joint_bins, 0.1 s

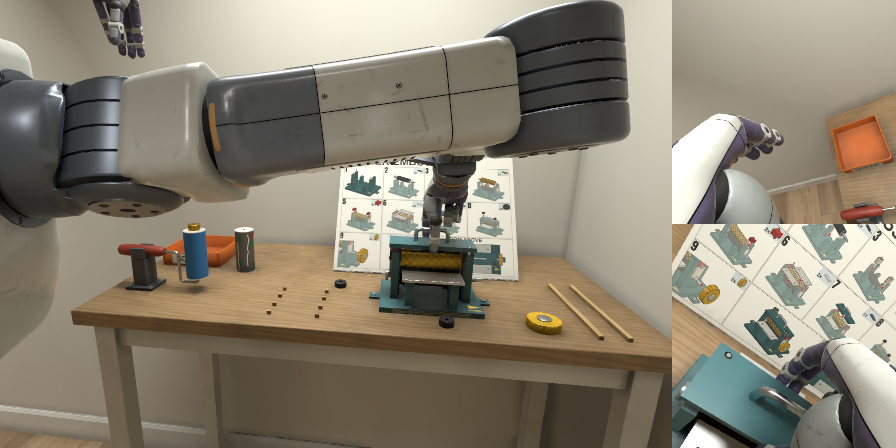R joints 64 111 -73 98 94 -44 8, 392 -648 123, 1 2 -100, 95 -30 0, 52, tips 15 13 125, 23 79 125, 7 79 125, -11 43 56, -22 42 51. L joints 125 -3 -70 65 -101 107 -115, 512 -98 476, 0 0 -100, -100 0 0, 96, tips 15 12 123, 21 -106 124, 4 -106 125, -13 -107 122, -28 -104 102. Torso joints 614. Base. Camera -299 -344 335, 96 -16 -24, -16 -99 1

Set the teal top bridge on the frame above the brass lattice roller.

128 128 128 128 128 128 128 98 128 128 128 128 128 128 128 128 128 128 128 128 128 128 128 128 128 128 128 128 128 128 255 128 128 128 128 128 128 128 128 128 128 128 128 128 128 128 128 128 128 128
